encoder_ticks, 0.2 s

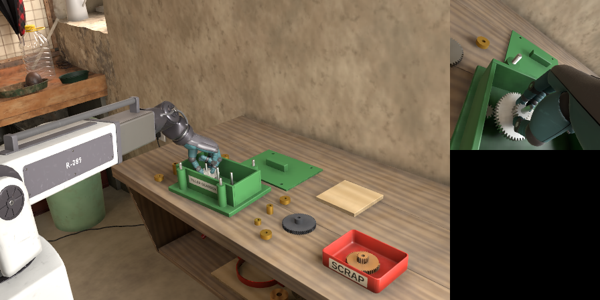R joints -14 81 139 -30 -55 54, 750 106 59, 1 0 -100, 88 -48 1, 14, tips 15 34 121, 24 62 122, 7 63 122, -8 28 64, -17 31 57. Torso joints 659. Base. Camera -258 -791 743, 70 57 -42, 60 -79 -7
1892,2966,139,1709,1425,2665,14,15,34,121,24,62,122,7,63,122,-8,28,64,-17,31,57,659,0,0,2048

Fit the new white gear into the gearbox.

1892,2959,139,1706,1431,2669,0,18,53,113,22,52,119,6,53,118,-8,28,63,-17,31,58,659,0,0,2048
